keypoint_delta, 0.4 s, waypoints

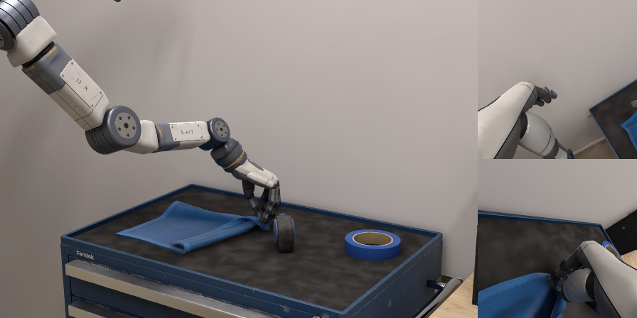R 42 582 1671, 2 100 0, 98 -2 17, 0, tips 12 47 122, 21 43 123, 3 56 128, -13 47 122, -27 49 110. L -228 107 1793, 0 100 0, -56 0 -83, 96, tips 15 12 123, 21 -106 124, 4 -106 125, -13 -107 122, -28 -104 102. Camera 611, 0 26 97, 100 1 0

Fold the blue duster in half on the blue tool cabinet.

R502502496502501497502501497t508532481i497484491m502482491r500500500l500501500
